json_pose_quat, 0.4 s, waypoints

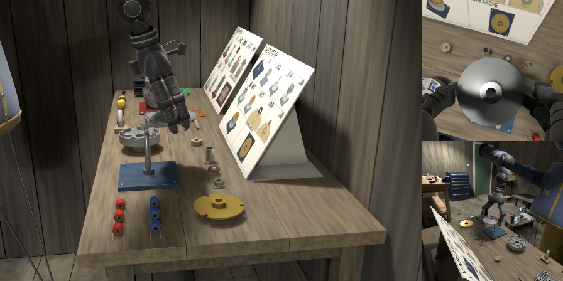R 638 -23 147, 26 12 -96, 43 -90 0, 104, tips 0 -67 177, 15 59 178, -15 60 178. Base. Camera 828 -1050 456, -9 94 -34, 100 9 0
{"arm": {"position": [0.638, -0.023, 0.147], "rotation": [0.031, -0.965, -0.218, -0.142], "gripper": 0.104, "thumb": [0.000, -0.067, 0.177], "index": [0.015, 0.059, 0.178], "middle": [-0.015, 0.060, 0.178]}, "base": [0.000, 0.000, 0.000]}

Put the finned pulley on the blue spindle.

{"arm": {"position": [0.583, -0.070, 0.138], "rotation": [0.030, -0.964, -0.218, -0.147], "gripper": 0.089, "thumb": [0.000, -0.043, 0.177], "index": [0.015, 0.040, 0.178], "middle": [-0.015, 0.043, 0.178]}, "base": [0.000, 0.000, 0.001]}
